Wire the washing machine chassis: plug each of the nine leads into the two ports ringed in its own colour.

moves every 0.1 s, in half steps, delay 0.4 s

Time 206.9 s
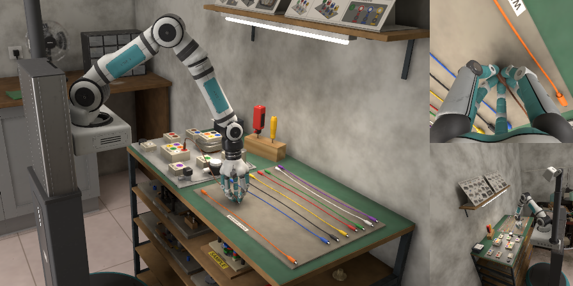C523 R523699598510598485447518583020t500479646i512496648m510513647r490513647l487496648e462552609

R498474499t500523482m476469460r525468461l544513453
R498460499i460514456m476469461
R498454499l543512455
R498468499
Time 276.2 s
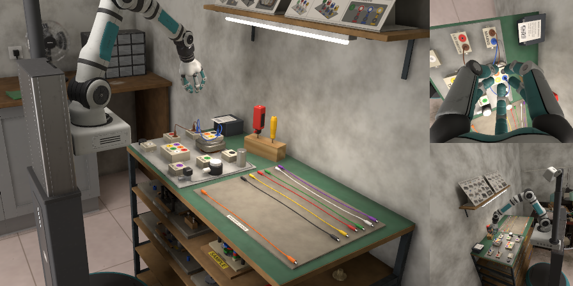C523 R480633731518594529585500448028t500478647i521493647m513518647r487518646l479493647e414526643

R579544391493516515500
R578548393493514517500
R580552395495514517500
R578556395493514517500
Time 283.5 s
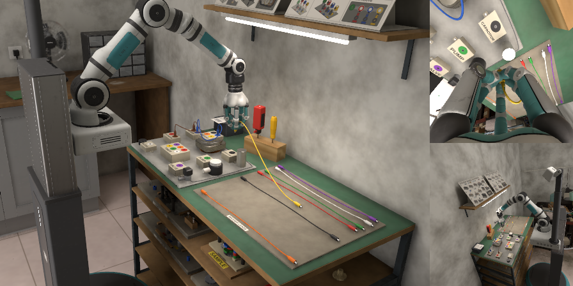C523 R523657677507599490560488421005t500492640i509496646m508508644r492509644l490497646e443540640

R442538584484496491500
R458560560488498492500t500512492r529470457l544515448
R478568529493500496500
R491558508
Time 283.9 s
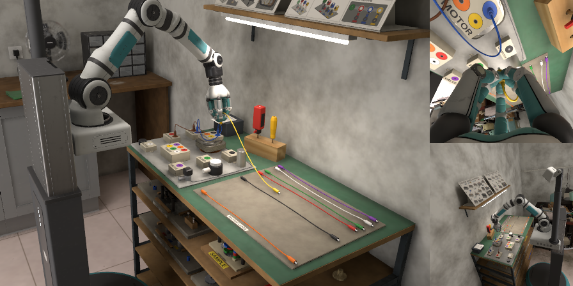C523 R507657700518595475561469427005t500491641i509496646m508508644r492509644l490496646e435542655

R499534497500498500500
R499510496t500511493i460517452m470470458r529470456
hold
hold
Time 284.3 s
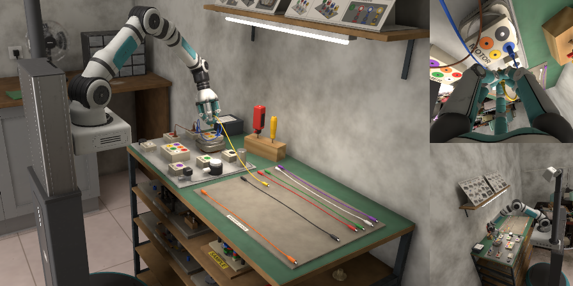C523 R498668714524591466560458431005t500491641i509496646m508508644r492509644l490497646e434552668

hold
Rt500510494l544514447
R501498496
hold
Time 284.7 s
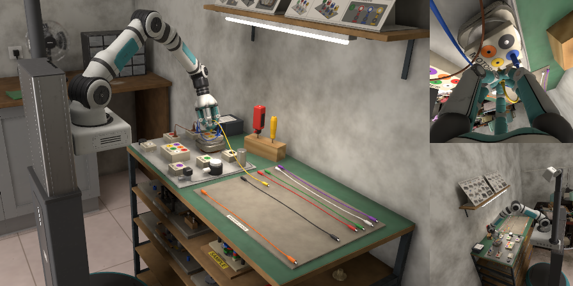C523 R498673714525591466560458432005t500491641i509497645m508508644r492509644l490497646e434554670

R501498496
hold
Rt500509495i460517451m470471457r530470455
hold
R499502496
R500510494504500501500
R500514494506500502500
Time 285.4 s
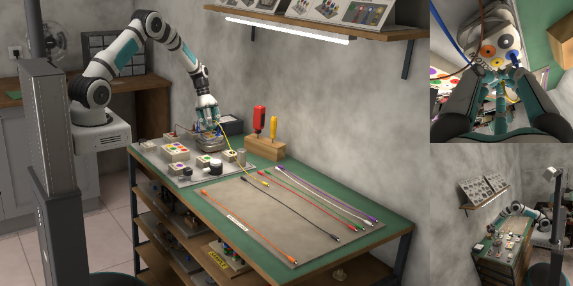C523 R498673714525591466560458432005t500491641i509496646m508508644r492509644l490496646e435554669

R499512496t500508496r530470456l544515446
R499510497
R499510497
R499510497
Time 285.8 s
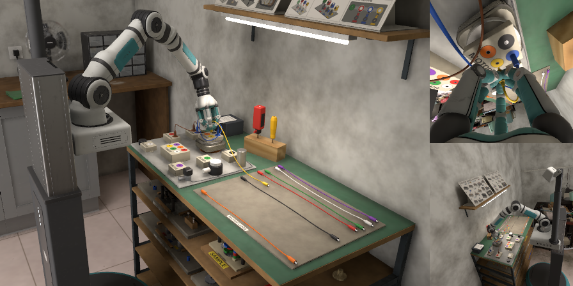C523 R498674713524591467560459432005t500491641i509497645m508508644r492509644l490496646e435554669

R499512497t500522481i459514455m474467458r525468460l544515452
R499518496
R502524494
R502528492t500520483
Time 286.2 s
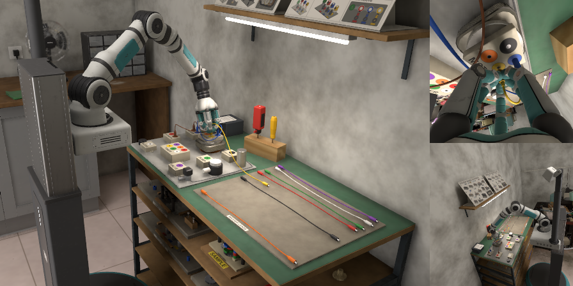C523 R498677713524592468561460431005t500491641i509497645m508508644r492509644l490496646e436555670

R502532492
R503528490
R503528490
R502522492
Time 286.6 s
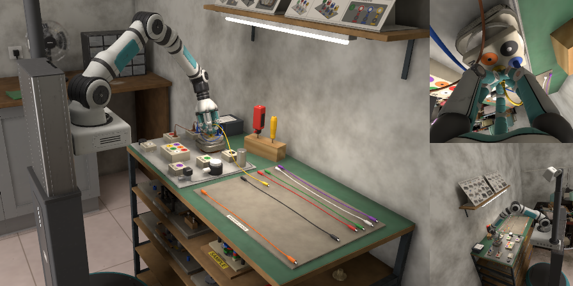C523 R498679713524592468560460431005t500492640i509497645m508508644r491509644l490497646e436556670

R500508494
R499502496
R499502496
hold
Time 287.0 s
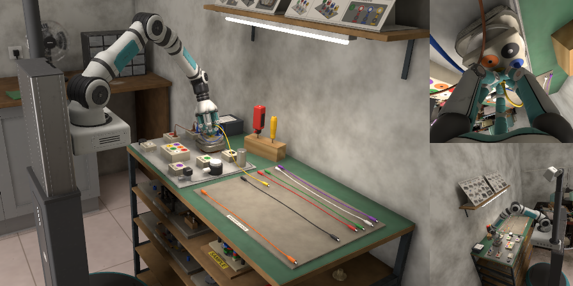C523 R498680713525592468560460431005t500493639i509497645m508508644r491509644l490498646e436557671

hold
R502498494
R502494494
hold
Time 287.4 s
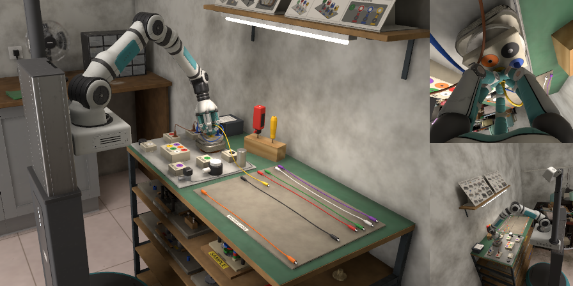C523 R498679713524592468560460431005t500493639i509497645m508508644r491509644l490497646e436557670

R499494496
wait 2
Rt500517486i462513461m475470463r524470465l541513458
Rt500506497i478508482m484483483r515483484l524508480
Rt500492505i502500498m498502499r502502499l499500497
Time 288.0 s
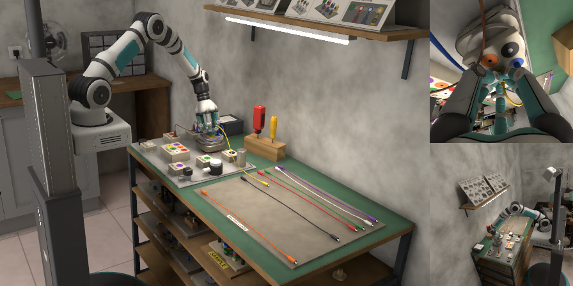C523 R498679713524592468561460431005t500492639i509496645m509507644r491508644l490497646e436556670

Rt500487507i511497501m504510502r496509502l490497500
Rt500486506i512497501m504511502r496510502l488497500
Rt500489504i512498502m504511502r496510503l488497501
Rt500497501i505499501m502505501r498504501l495499501
Ri501500500m501501500r499500500l499500501
R499496497t500502500i498500500m500499500r500499500
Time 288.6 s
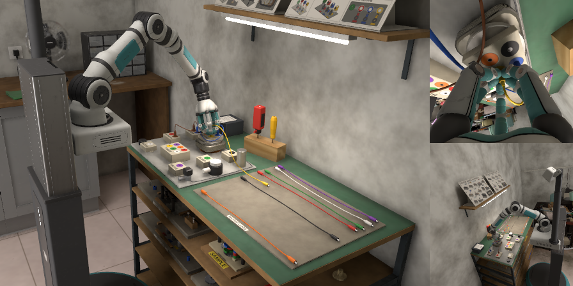C523 R498679713524592468561460431016t500483645i514495645m510512645r490513645l486495645e436556670

R499492497l502500500
R499476497m500499500l501500500
R499452497
R502424494499496502500
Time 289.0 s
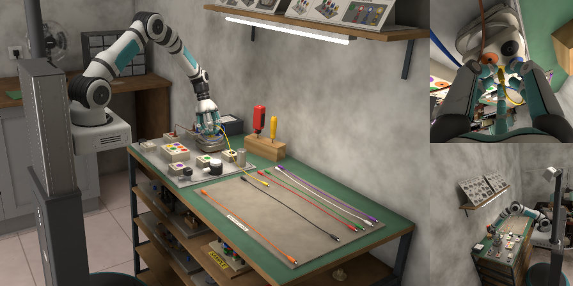C523 R498679713524592468561460431029t500477647i522493647m513519647r487518647l478493647e436556670

R506404487498488506500
R522412463494470513500
R548446427490450520500
R564478403488436525500
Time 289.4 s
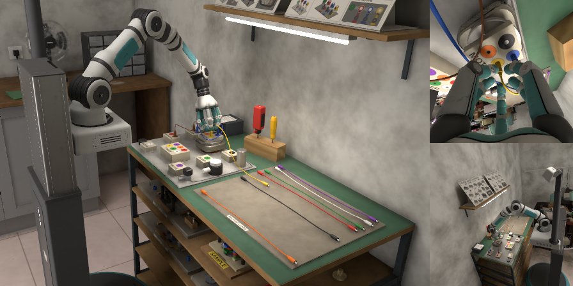C523 R498672713524592468561460431028t500478647i521493647m513518647r487518647l479493647e435553669

R565492401487428527500
R559496407488424525500
R554496414488424525500
R553498418488424525500
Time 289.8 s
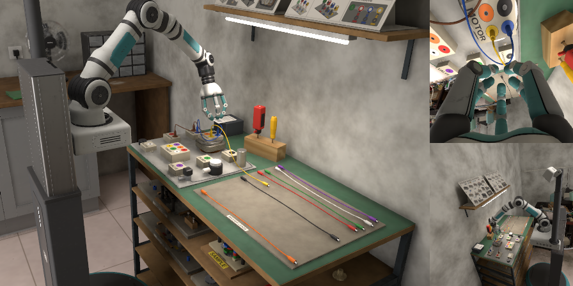C523 R505657703522593470581465453028t500478647i520493647m513518647r487518647l479493647e433544660

R552498422488424524500
R550498423489424522500
R549498425491424522500
R549498425491424522500
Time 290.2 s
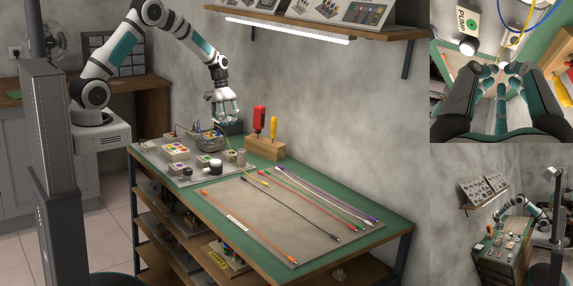C523 R518657684520594473598481506028t500478647i520493647m513518647r487518647l479493647e438541649

R549498425489422522500
R546498427490422520500
R549500425491422520500
R550506423491422520500
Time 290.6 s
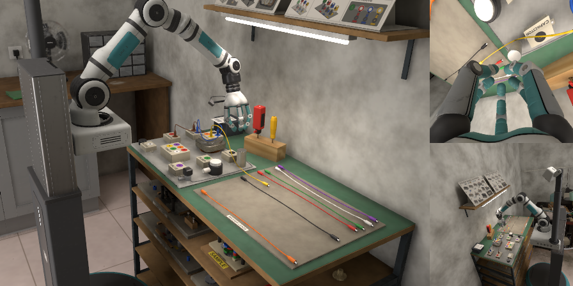C523 R528657668518596477582499558028t500478647i520493647m513518647r487518647l479493647e443540642

R550514422492422518500
R550528423493422517500
R546548427493420517500
R540572439495422517500
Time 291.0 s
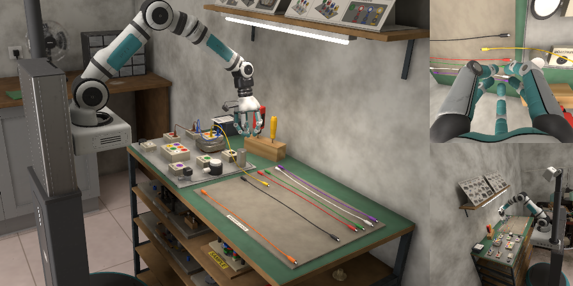C523 R539657653515597480537513592028t500478647i520493647m513518647r487518647l479493647e448542635

R529596455495426515500
R517604474496438511500
R504594489498454508500
R499564497497474503500
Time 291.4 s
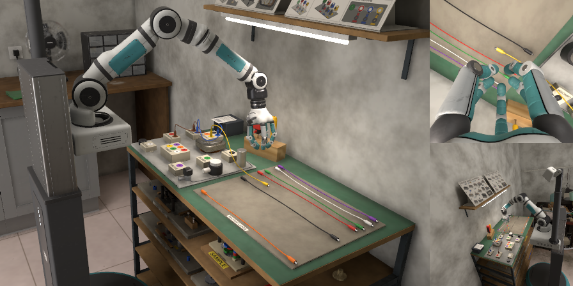C523 R550665637513598483479519596028t500478647i520493647m513518647r487518647l479493647e457548628

R498526499498490499500
hold
hold
R498498499
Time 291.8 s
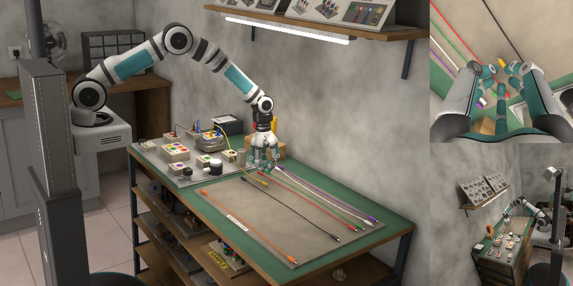C523 R553686633510598486441518579028t500478647i520493647m513518647r487518647l479493647e467560626

hold
R497500501
hold
R497498501
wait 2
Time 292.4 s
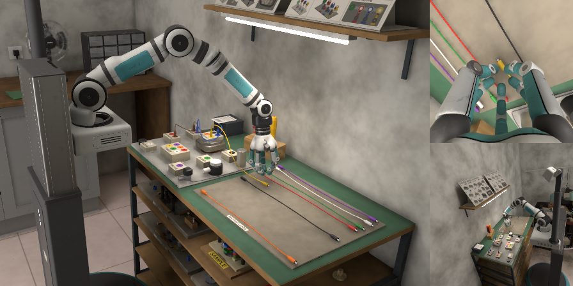C523 R553688633511598485440518578028t500478647i520493647m513518647r487518647l479493647e468562626

R499518497
R497538497503500499500
R497544497
R498534499
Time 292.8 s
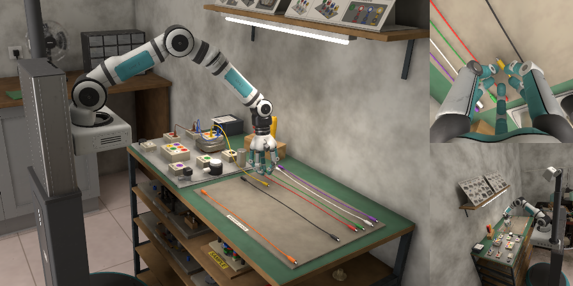C523 R553688633511598485440518578028t500478647i520493647m513518647r487518647l479493647e468562627

R498524499
R496518499
R498510499
R498504499
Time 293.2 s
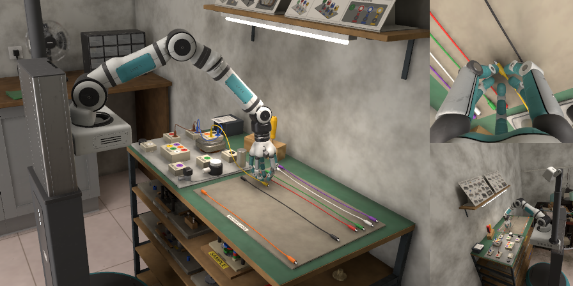C523 R553695633511598486440518578028t500478647i520493647m513518647r487518647l479493647e470566627

R499504497
R502504494
R502502492t500499500
R502502492
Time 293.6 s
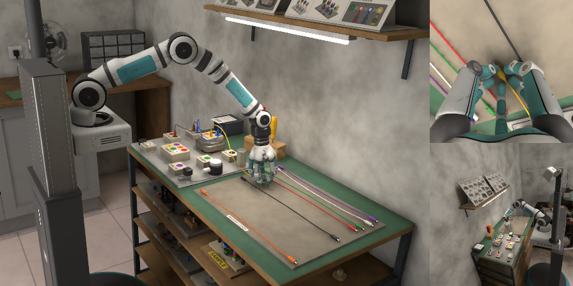C523 R553699633512598486440518578028t500479647i520493647m513518647r487518647l479493647e471569627

hold
Rt500498501
Rt500498501
hold
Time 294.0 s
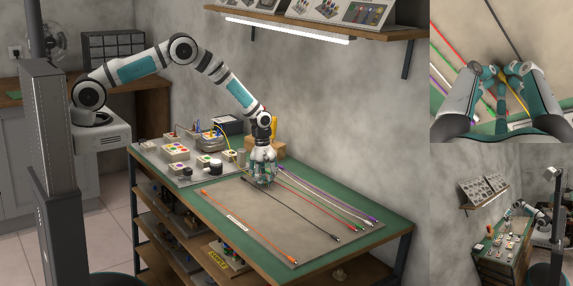C523 R553699632512598486440518578027t500480646i520493647m513518647r487518647l479493647e471569627

Ri498501500m499499500r501498500l502501500
R499500497t500499500i495502500m497496500r503496500l505502500
R499500496r503496500l505502500
R502500494i495502500m497496500r503495500l506502500
Ri495502500m497496500r503495500l506502500
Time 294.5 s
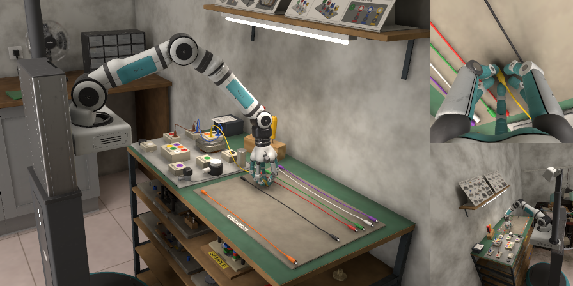C523 R554699632512598486440518578027t500479646i520493647m513518647r487518647l479493647e471569626

R501498496i495502500m497496500r504495500l506502500
Ri494502499m500499499r501499499l506502499
R499496497i494502499m500500499
R499494497t500507497i489503494m492490494r508490493l511503493
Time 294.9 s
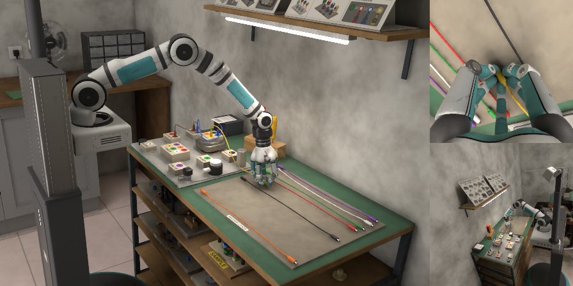C523 R554699631512598486440518578021t500479646i515495647m510514647r490514647l485495647e472570626

R498492499t500520489i472509478m481475479r519474478l529509477
R498490499t500530479i460513458m474465461r527464460l541513458
R498486499t500528479i457515452m473466457r527465456l543515452
R498484499t500524482i458515452l543516452
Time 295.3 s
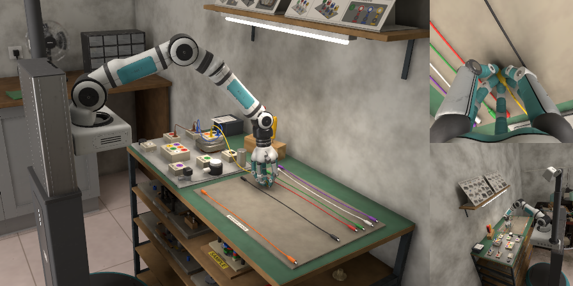C523 R554699631512598486440518578020t500478646i512496648m510513647r490513647l488496648e472570626

R498478499t500523483m475468460r526468458l543516452
R498472499t500522483i459514455l542515454
R498462499
R498460499
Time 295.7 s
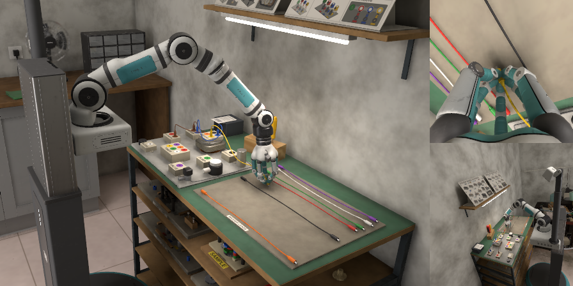C523 R554697631512598486440518578006t500487642i510496646m507507644r493507645l490496646e471569626

R498472499
hold
hold
Rt500521484m475468460r526467458l542515453
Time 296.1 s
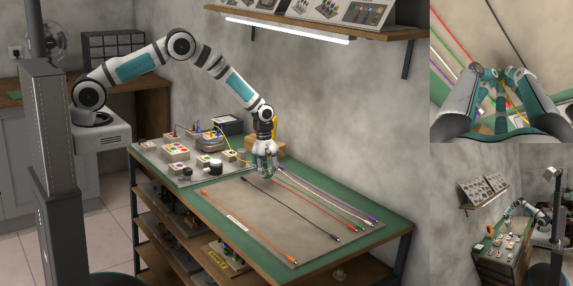C523 R554691631512598486440518578006t500487642i510497646m507508644r493507645l490496646e469565625

R497494501
R489466513500504500500
R479434527500508500500
R471406539503520497500
R463394545508532494500
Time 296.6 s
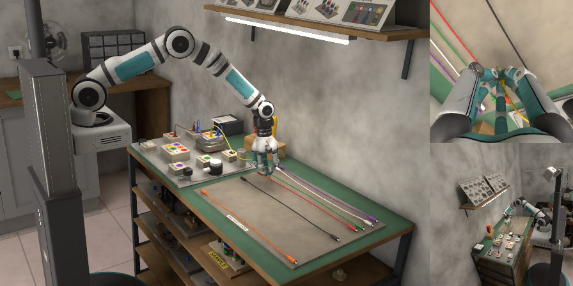C523 R554688631512598486440518578006t500487642i510497646m507508644r493507645l490496646e468563625

R457390549513542494500
R452394552515548492500
R447398554519552493500
R440404556523556495500t500520485i459513454r527468457l542516452
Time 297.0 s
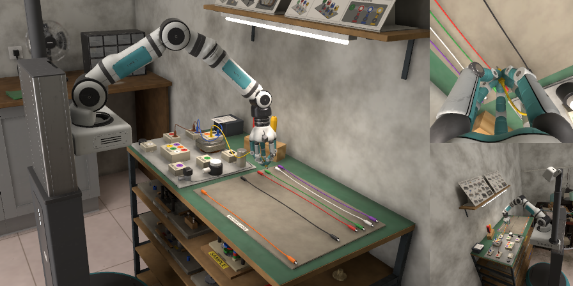C523 R551677636511598486446518582006t500487642i510497646m507508644r493507645l490496646e463555627

R433412558525562495500
R426420562525564495500
R416430566526566498500
R410442566525568500500
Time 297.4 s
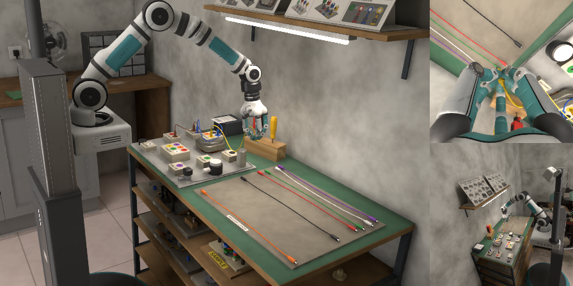C523 R541654647514599493477510597006t500487642i510497646m507508644r493507645l490496646e448540628

R403458566522570503500
R399474567520570504500
R400494563514568502500
R405508556511564499500
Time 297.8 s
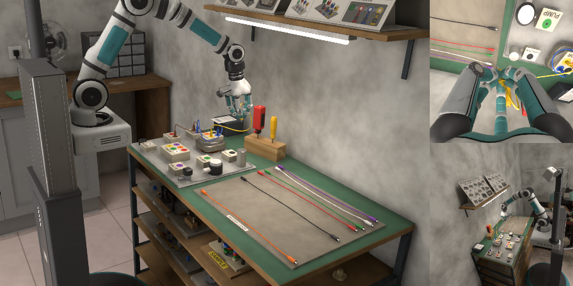C523 R526637661517598503524493597006t500487642i510496646m507508644r494507645l490497646e431528626

R413520548508558496500t500519486m474469460l542515451
R420526540504552493500
R424530535503550490500
R429534532504546489500
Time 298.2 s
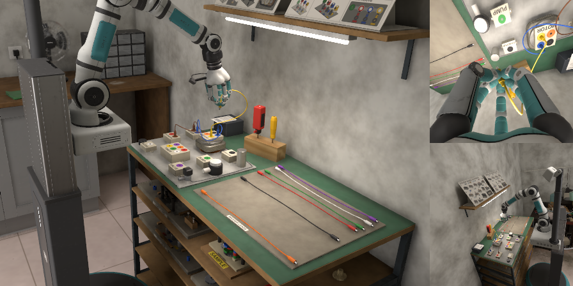C523 R505632675519598507567481571006t500487642i510496646m507508644r494507645l490497646e416522625

R433540527504542487500
R433542525502542486500
R434546523503540484500t500519487i459514453
R435550521505538483500
